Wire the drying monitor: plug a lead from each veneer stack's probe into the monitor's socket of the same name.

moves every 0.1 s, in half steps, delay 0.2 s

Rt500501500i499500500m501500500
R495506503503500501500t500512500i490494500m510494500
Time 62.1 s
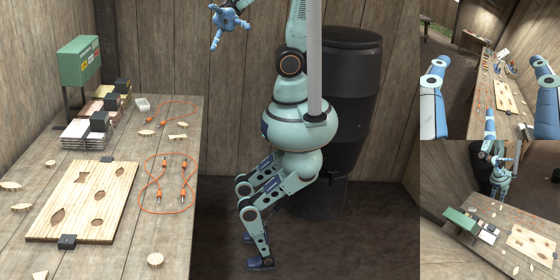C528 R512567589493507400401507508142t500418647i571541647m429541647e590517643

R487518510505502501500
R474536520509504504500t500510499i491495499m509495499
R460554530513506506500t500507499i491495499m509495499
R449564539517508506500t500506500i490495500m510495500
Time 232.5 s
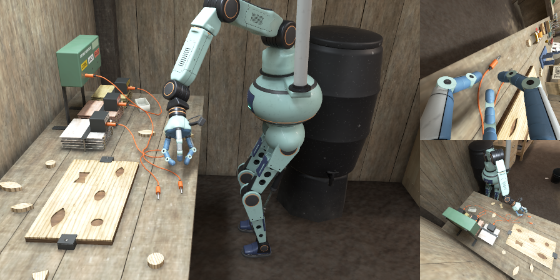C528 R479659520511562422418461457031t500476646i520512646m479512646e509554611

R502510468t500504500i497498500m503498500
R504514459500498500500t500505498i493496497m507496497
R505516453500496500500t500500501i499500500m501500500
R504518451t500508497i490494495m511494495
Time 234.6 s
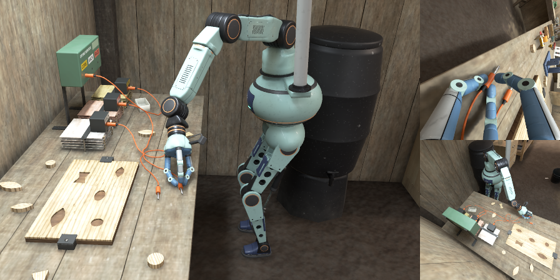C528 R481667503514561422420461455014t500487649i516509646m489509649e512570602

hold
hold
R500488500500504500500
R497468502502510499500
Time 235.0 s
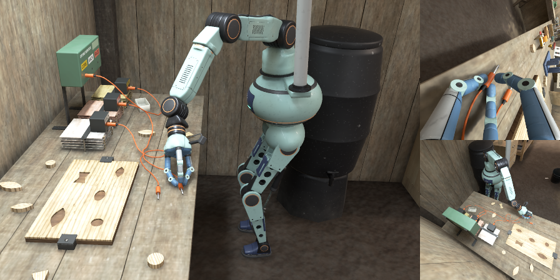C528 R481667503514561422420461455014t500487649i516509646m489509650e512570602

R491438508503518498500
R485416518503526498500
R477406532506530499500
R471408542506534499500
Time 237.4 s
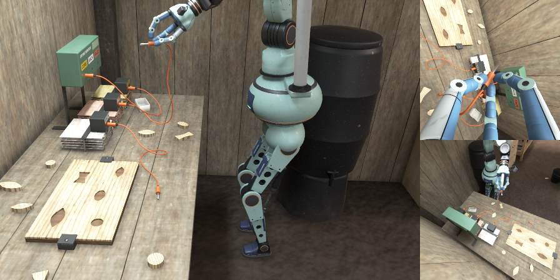C528 R455571577423558475445459573014t500486649i516509646m489508650e553498655

R496484514500508500500
R499494503
hold
hold
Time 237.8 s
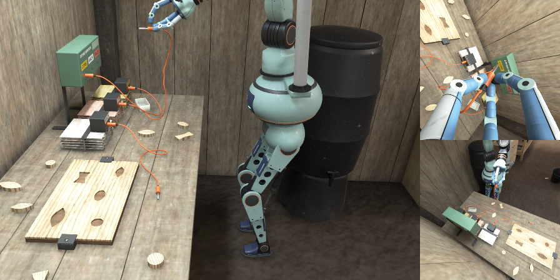C528 R454565583420557483454459579014t500486649i516509646m489508650e554498657

hold
hold
hold
R491508512500502500500
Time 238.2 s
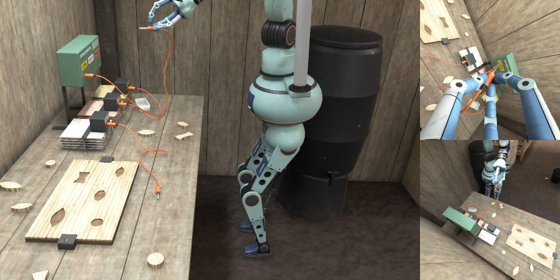C528 R454565583420557483454459579014t500486649i516509646m489508650e554498657

R480516526500504500500
R464530546500508500500
R454540564500510500500
R447546575500512500500
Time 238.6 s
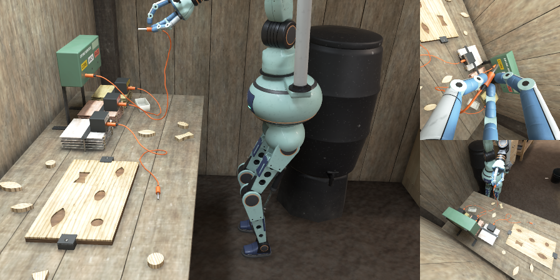C528 R451567587419557484456459580014t500486649i516509646m489508650e553498657

R446548578500512500500
R444550579501512497500
R444550579501512497500
R443552577501512497500
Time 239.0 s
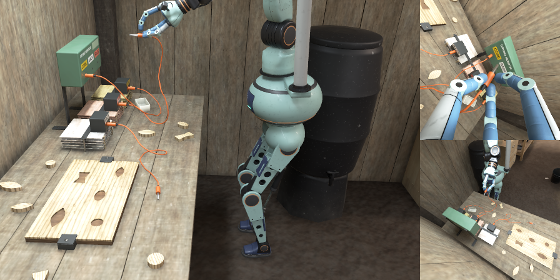C528 R439578603419558491462459583014t500486649i516509646m489508650e547500657

R443554577501512497500
R444554574500512496500
R444560574500514496500
R441564569501514497500
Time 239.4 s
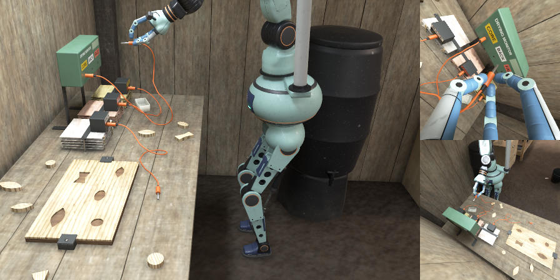C528 R427589620420560498468460586014t500486649i516509646m489508650e538503656

R442564559501512497500
R445570553500510496500
R451568543501508497500
R463556531499506498500
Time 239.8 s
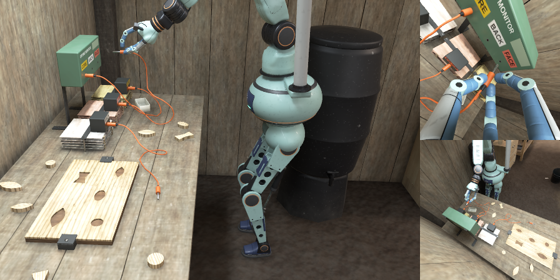C528 R414603635422562506475461589014t500486649i516509646m489508650e524510656

R475536517499504498500
R490516506
hold
hold
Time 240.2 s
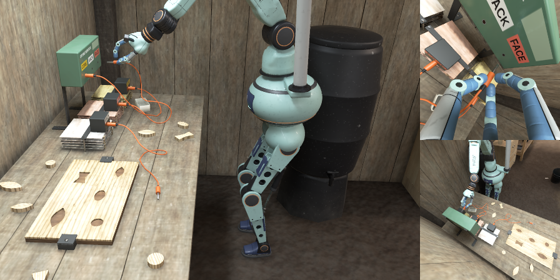C528 R407614641424564509478462590014t500486649i516509646m489508650e516516655

hold
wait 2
R491500501499498503500
R481500499500496504500
R477500500501496506500
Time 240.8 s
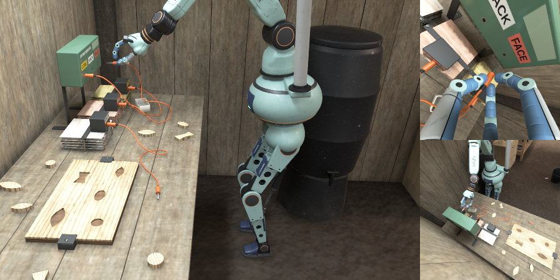C528 R406614641423564508478462590014t500486649i516509646m489508650e515516655

R479500500501496506500
R487500498
hold
hold
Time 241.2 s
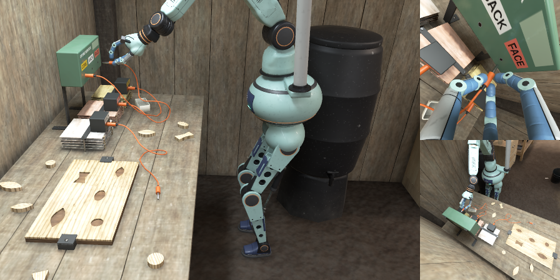C528 R402614641421561507477460589014t500486649i516509646m489508650e513518655

hold
R498500501500502500500
R494500501499502498500
R491500501501502497500
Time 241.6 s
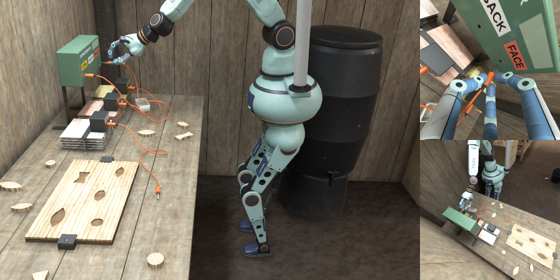C528 R402614641421561507477460589014t500486649i516509646m489508650e513518655

R488498500501502497500
R486498499499502498500
R484500500499502498500
R482500501
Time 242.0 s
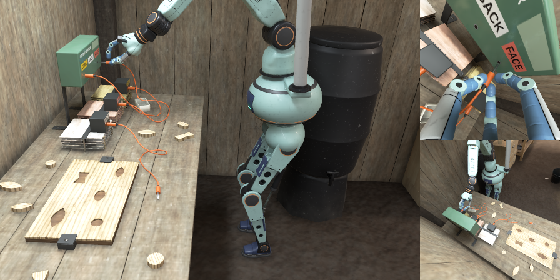C528 R399614641422562508478461589014t500486649i516509646m489508650e512519655

R484500500
R488500500
R493500500
R497502499
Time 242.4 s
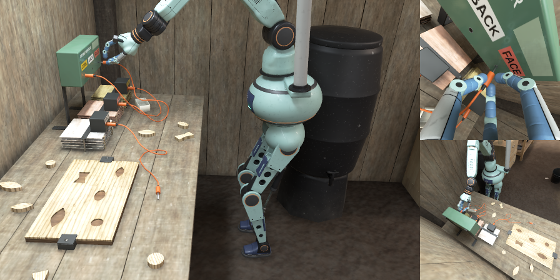C528 R396614641422562508478461589014t500486649i516509646m489508650e510521655

R498506501
hold
hold
hold
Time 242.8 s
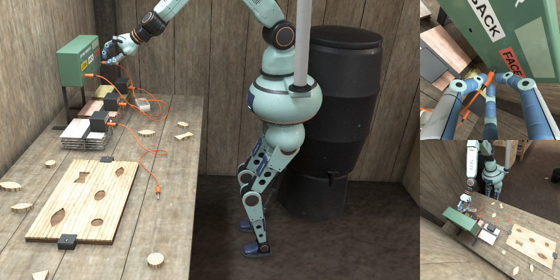C528 R396614641422562508478461590014t500486649i516509646m489508650e510522655

R500500500
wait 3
R500504500t500506497i496498500m505495497
R498506501
R497508499i496498500
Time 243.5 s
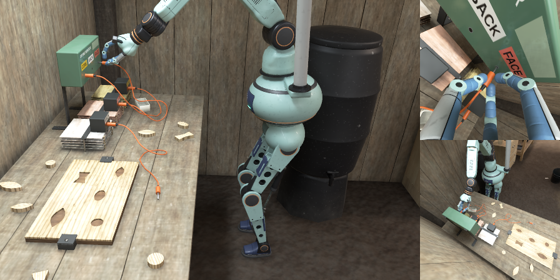C528 R396614641422562508478461590014t500486649i516509646m489508650e509522655

R497508499t500505498i496497500
Rt500504498i496497500
R498506501i496497500
Ri495497500
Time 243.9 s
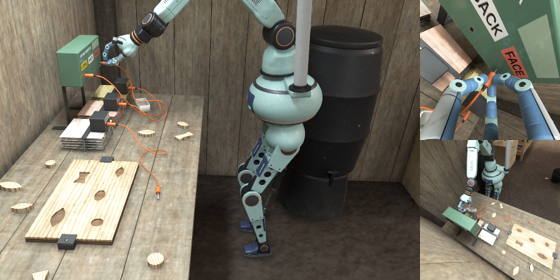C528 R396615640422562508478461590010t500487648i511506647m491510649e509522654

Rt500503499i495498500
Rt500505498i497499498m506492496
Rt500507497i496498497m508491495
Rt500499500i500500501m499501500
Ri500500501
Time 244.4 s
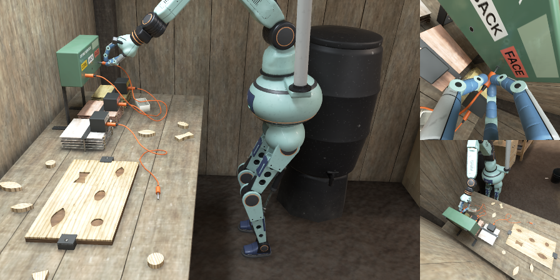C528 R395615641422562508479461590008t500487648i508504647m491510649e509522654

Rm498500500
Rt500498500m498499500
Rm498499500
Rm498499500
Rt500498500m498499500
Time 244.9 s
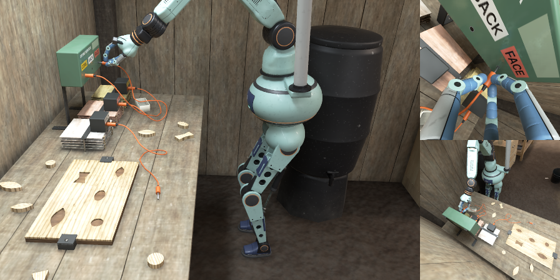C528 R396615641422562508478461590011t500484648i509505648m489511649e509522654

R497506499m498500501
hold
Rt500498499m500501500
Rt500498500
Ri499499500
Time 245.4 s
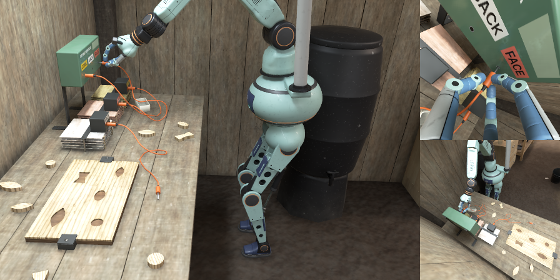C528 R395615641422562508478461590015t500481648i510506649m487511650e509522654

Rt500498500
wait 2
R504506500t500498500
R512506500
R514504501
R516504500
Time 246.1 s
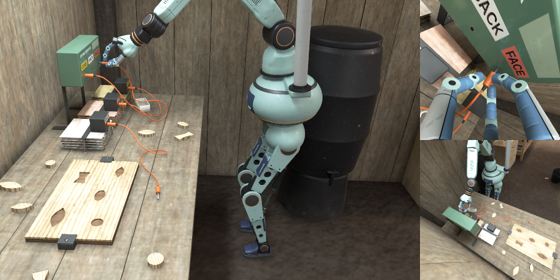C528 R396616641422562508478461590019t500478648i512506650m487511649e509522654

hold
R504502500
hold
hold
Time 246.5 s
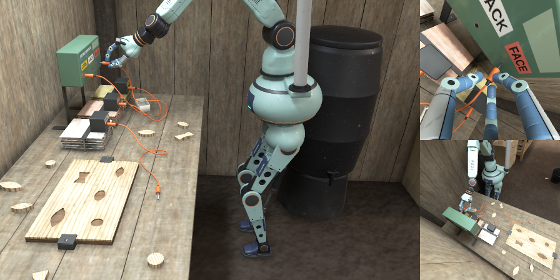C528 R399616641422562508478461590019t500478648i513506650m487511649e510521654

Rt500511499i506504499m505493497
Rt500511500i506505500m506493498
Rt500512499i505505500m505494498
Ri501502498
Rt500506498i497498497m504496497
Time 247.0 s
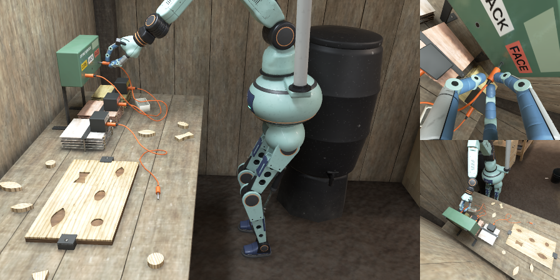C528 R399616641422562508478461590013t500487648i517510649m491506648e510521654

Rt500508497i496497498m505494497
Rt500511496m507493495
Rt500512494m507491494
Rt500512494m508489493
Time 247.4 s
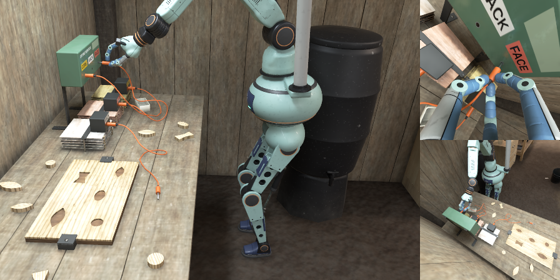C528 R399616641422562508478461590009t500490648i515509647m492506648e510521654

Rt500512493i498498499m509486492
hold
hold
R496498500t500500499m502494499
R493494500i498497498m502492498
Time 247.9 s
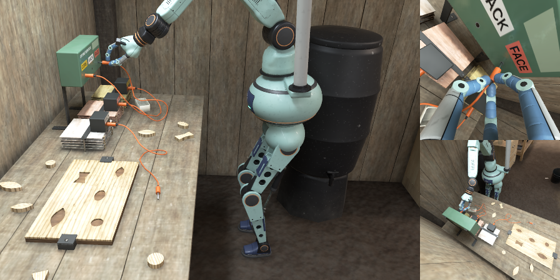C528 R399616641422562508478461590007t500492647i514509647m492507647e510521654

R489496502i498496498m503489497
R487498501t500504498i499499499m506489496
R484500500t500508497i500501501m508490495
R484500500t500512496i501502501m510491494
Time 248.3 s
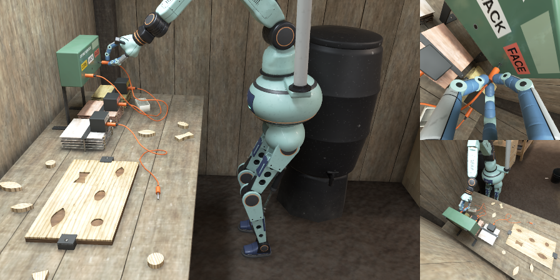C528 R397615641422562508478461590008t500488648i512506646m491504648e510521654

R484500500
R479500500t500505498m503501498
R478502501t500507497m505501496
R478502501t500508495m507500494
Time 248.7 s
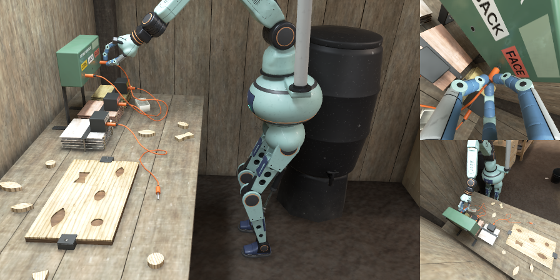C528 R395615640422563508478461589007t500490648i513507646m491504648e509523654

R478500501t500509495m509496494
R479500503t500509495m510493494
Rm512489494
hold
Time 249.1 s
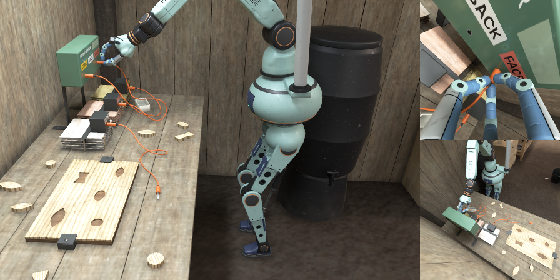C528 R393616640423563508478461589007t500492646i513508647m491508646e507524654

R487498505
R493498504t500501501m503496500
R498498504m505495499
R501498502t500504501m506493498
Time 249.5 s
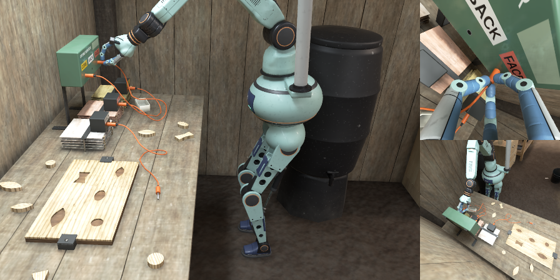C528 R393615640423563508478461589007t500491646i514508647m491506647e508524654

R501500502t500507499m509492495
Rt500509497m510491493
Rt500511494m511490491
hold
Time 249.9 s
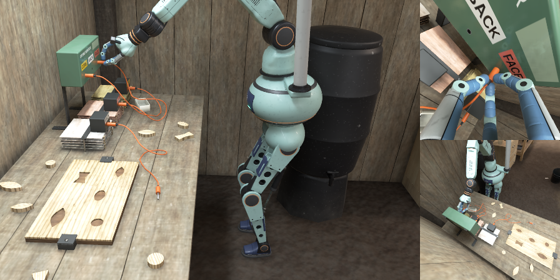C528 R394615640422562508478461590008t500490649i513508647m491506649e508523654

Rt500496498i498499500m496501498
Rt500483497i508505500m485507498
Rt500481497i508505500m484508498
Rt500486498
